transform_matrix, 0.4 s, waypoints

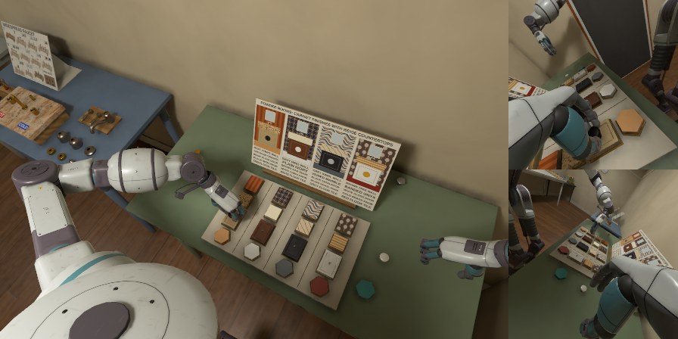R 567 -441 202, -1 -1 -100, 7 100 -1, 70, tips 22 12 153, 34 103 155, 9 103 154. L 472 235 69, 0 -1 -100, 0 100 -1, 19, tips 21 -37 153, 34 -76 155, 9 -77 155. Base. Camera 160 -197 1143, 41 35 -84, 49 -86 -13
right matrix: -0.998 0.070 -0.006 0.567 0.070 0.997 -0.009 -0.441 0.005 -0.010 -1.000 0.202; gripper: 0.070; thumb: 0.022 0.012 0.153; index: 0.034 0.103 0.155; middle: 0.009 0.103 0.154
left matrix: -1.000 -0.002 0.000 0.472 -0.002 1.000 -0.007 0.235 0.000 -0.007 -1.000 0.069; gripper: 0.019; thumb: 0.021 -0.037 0.153; index: 0.034 -0.076 0.155; middle: 0.009 -0.077 0.155
base: 0.000 0.000 0.000

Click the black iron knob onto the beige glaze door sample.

right gripper: 0.071; index: 0.034 0.104 0.155
left matrix: -1.000 -0.002 0.000 0.473 -0.002 1.000 -0.007 0.235 0.000 -0.007 -1.000 0.057; gripper: 0.004; thumb: 0.022 -0.057 0.147; index: 0.032 -0.066 0.151; middle: 0.009 -0.066 0.150
